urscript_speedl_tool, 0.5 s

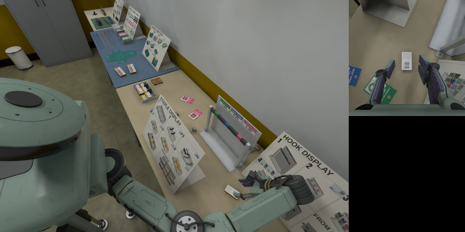R 281 758 267, -38 87 32, 63 0 77, 58. Base. Camera 847, -1 73 68, 100 2 0

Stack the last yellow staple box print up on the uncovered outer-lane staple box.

speedl(in_tool([-0.051, 0.000, 0.090, 0.00, 0.00, 0.00]), a=5)
rq_move(132)
set_base([0.001, -0.001, 0.000])
